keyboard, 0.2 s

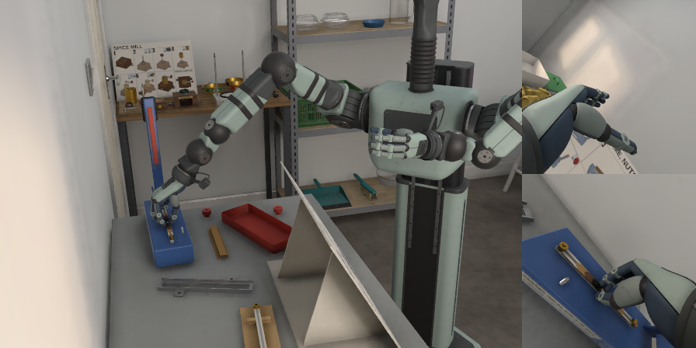R -273 685 1398, -3 100 -1, -97 -3 -26, 8, tips 13 28 105, 20 48 106, 6 48 105, -8 34 53. L 225 399 1191, -97 -17 19, 17 10 98, 81, tips 13 10 103, 18 -89 104, 3 -89 105, -11 -90 102. Base. Camera 755, -1 37 93, 100 4 0

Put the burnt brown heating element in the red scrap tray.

R> x8 ring 0 0 -2
